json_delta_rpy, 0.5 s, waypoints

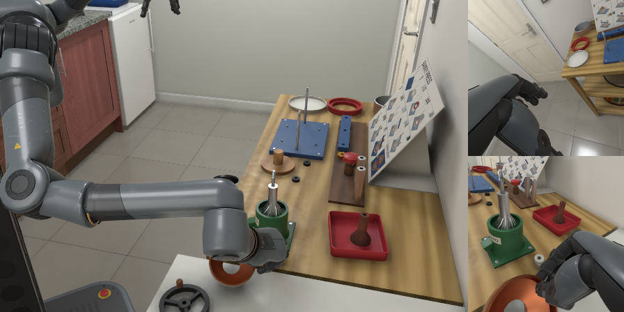R 384 -595 69, 4 46 -89, 99 -13 -2, 0, tips 17 37 122, 24 51 123, 6 49 125, -13 47 121. L 525 303 375, 0 0 -100, -100 0 0, 96, tips 17 13 122, 29 -106 123, 6 -107 125, -18 -107 121. Camera 27 -1182 705, 40 77 -50, 88 -47 -1

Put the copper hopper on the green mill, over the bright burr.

{"right": {"position": {"x": 19.1, "y": -21.5, "z": 0.3}, "rotation": {"roll": -18.4, "pitch": 1.1, "yaw": -5.6}, "thumb": {"thumb_x": 1.9, "thumb_y": 16.2, "thumb_z": -6.1}, "index": {"index_x": 0.0, "index_y": -6.4, "index_z": -2.7}, "middle": {"middle_x": 0.0, "middle_y": -9.1, "middle_z": -5.0}, "ring": {"ring_x": 0.4, "ring_y": 0.6, "ring_z": -0.1}}, "left": {"position": {"x": 0.1, "y": 0.0, "z": 0.0}}}
